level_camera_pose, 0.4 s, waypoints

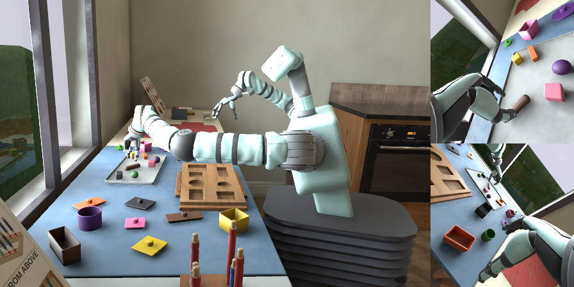R 61 276 1492, 0 100 0, -97 0 -24, 81, tips 13 -10 103, 18 89 104, 3 90 105. L -304 394 1196, 0 100 0, 77 0 -64, 19, tips 13 -18 105, 13 -61 105, 5 -36 62. Base. Camera 1247, 1 26 97, 100 -5 0
R515569623500600500403500476081t500500500i500500500m500500500 L424599549500600500577500436019t500500500i500500500m500500500 B500500500

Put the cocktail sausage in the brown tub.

L424603549500600500577500436015t500496500i500503500m500499500
